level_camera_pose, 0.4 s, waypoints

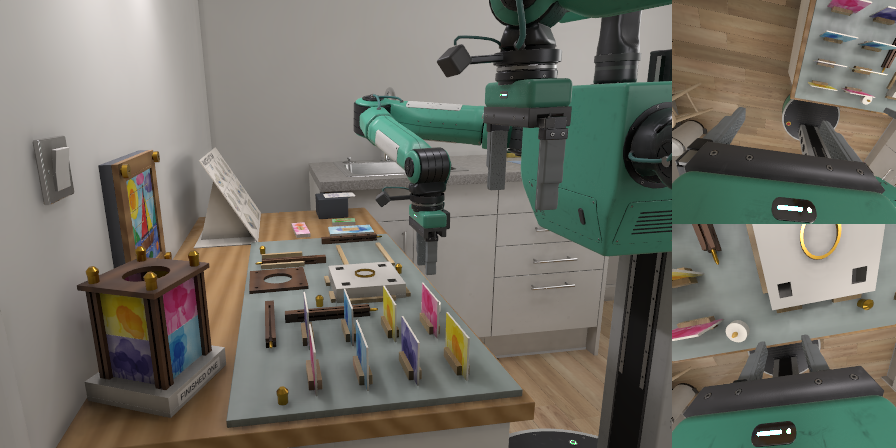R 180 344 982, 0 100 0, -12 0 99, 51. L 210 108 564, 0 100 0, -12 0 99, 110. Base. Camera 1225, -1 25 97, 100 3 0
R545586495500600500488500599051 L553527391500600500488500599110 B500500500

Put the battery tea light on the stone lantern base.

R544586474500600500487500599051
